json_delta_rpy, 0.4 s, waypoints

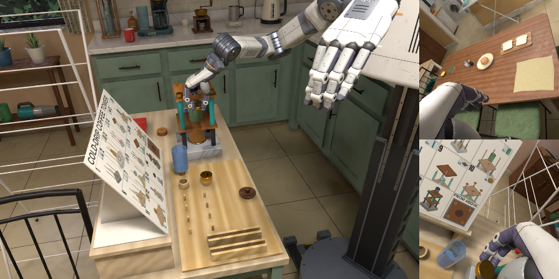R 395 -510 291, -1 0 -100, 71 -71 -1, 19, tips 15 30 124, 24 65 125, 6 63 126, -10 42 56, -22 41 51. L 539 57 562, 0 0 -100, -100 0 0, 96, tips 15 12 123, 21 -106 124, 4 -106 125, -13 -107 122, -28 -104 102. Base. Camera 999 305 773, -53 -67 -52, -76 64 -5

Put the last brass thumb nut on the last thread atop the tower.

{"right": {"position": {"x": -38.6, "y": -145.8, "z": 51.9}, "rotation": {"roll": -0.3, "pitch": -0.2, "yaw": 4.1}, "grip": 0.04, "thumb": {"thumb_x": 1.3, "thumb_y": 12.7, "thumb_z": -3.6}, "index": {"index_x": -1.1, "index_y": -7.2, "index_z": -1.9}, "middle": {"middle_x": -0.4, "middle_y": -6.7, "middle_z": -3.2}, "ring": {"ring_x": -0.3, "ring_y": -0.6, "ring_z": 0.1}, "little": {"little_x": 0.7, "little_y": -0.8, "little_z": 0.8}}, "left": {"position": {"x": 0.0, "y": 0.1, "z": 0.0}}, "base": {"forward": 0.0, "left": -0.1, "turn_left": 0.0}}
